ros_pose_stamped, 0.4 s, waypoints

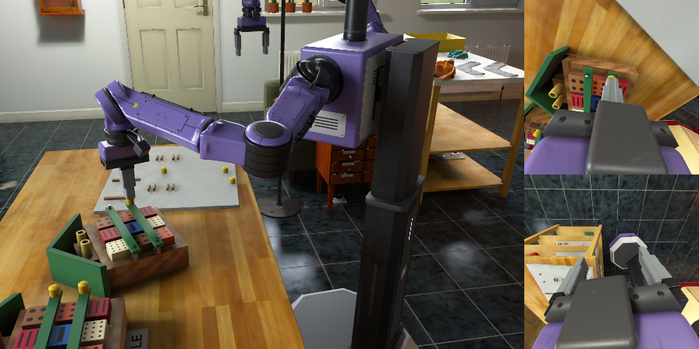R 529 -245 278, 0 0 -100, -62 -79 0, 94. L 338 582 111, -1 1 -100, -46 -89 -1, 0. Base. Camera -406 1239 596, 47 -78 -42, -86 -52 0
right_pose: {position: {x: 0.5290, y: -0.2445, z: 0.2779}, orientation: {x: -0.945, y: 0.327, z: 0.001, w: 0.001}}
right_gripper: {position: 0.0940}
left_pose: {position: {x: 0.3378, y: 0.5818, z: 0.1109}, orientation: {x: -0.971, y: 0.238, z: 0.004, w: 0.004}}
left_gripper: {position: 0.0000}
base: {forward: 0.0000, left: 0.0000, turn_left: 0.000}

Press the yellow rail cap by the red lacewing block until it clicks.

right_pose: {position: {x: 0.5290, y: -0.2445, z: 0.2779}, orientation: {x: -0.947, y: 0.323, z: 0.002, w: 0.000}}
left_pose: {position: {x: 0.3364, y: 0.5822, z: 0.0915}, orientation: {x: -0.971, y: 0.238, z: 0.004, w: 0.003}}
left_gripper: {position: 0.0004}
base: {forward: 0.0000, left: 0.0000, turn_left: 0.001}
